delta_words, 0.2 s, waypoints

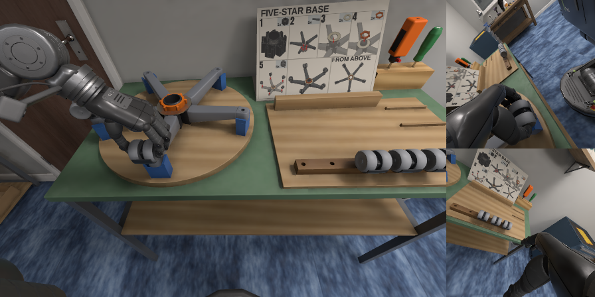R 427 180 14, 0 100 0, 37 0 93, 96, tips 15 -12 123, 21 106 124, 4 106 125, -13 107 122, -28 104 102. L -188 297 272, -6 100 -1, -100 -6 3, 45, tips 16 -17 124, 21 -77 125, 4 -77 125, -12 -77 121, -27 -73 110. Base. Head 22 39. Camera 433, -5 74 67, 100 7 0

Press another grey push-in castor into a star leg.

R up 1 tipaway 0 L left 1 up 3 tipaway 0 close 15t503460487i499522494m500513496r500504499l500500500
